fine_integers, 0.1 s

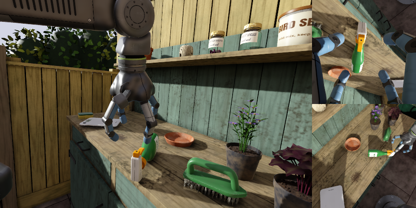R 240 -469 167, 27 9 -96, 37 91 19, 91, tips 0 -54 147, 53 0 146, 0 53 146, -53 0 146. Camera -82 -673 288, 90 41 -14, 42 -90 6
23989,-46864,16691,5917,28276,2166,9128,0,-5396,14661,5330,-1,14646,2,5332,14645,-5333,0,14645

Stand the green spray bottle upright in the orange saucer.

22852,-48769,13533,7472,27197,2926,9153,0,-5401,14650,5365,0,14653,3,5369,14652,-5369,0,14652
